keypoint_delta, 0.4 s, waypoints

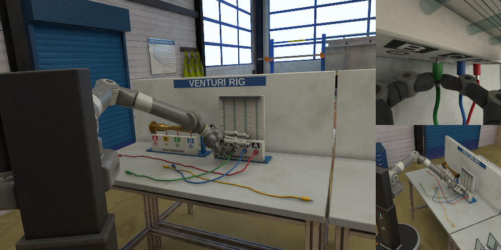R 196 426 1354, 73 66 17, 67 -64 -38, 7, tips 0 -17 158, 30 105 172, 0 13 160, -30 108 170. Base. Camera 479, -1 20 98, 100 6 0

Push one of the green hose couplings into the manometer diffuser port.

R504498508503498493494507499t500517490i500493504m500474483r500501500 B500500500
